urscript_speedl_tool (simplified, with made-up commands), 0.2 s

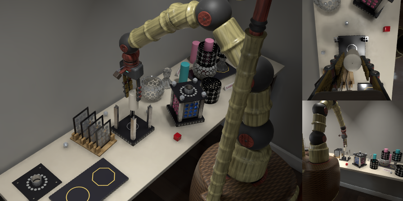R -22 1066 1288, 7 99 9, 76 0 -65, 42. Base. Camera 2056, 3 65 76, 100 -5 0

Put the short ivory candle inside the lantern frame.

speedl(in_tool([-0.009, -0.012, 0.115, 0.00, 0.00, 0.00]), a=5)
rq_move(190)
set_base([0.000, 0.000, 0.00])
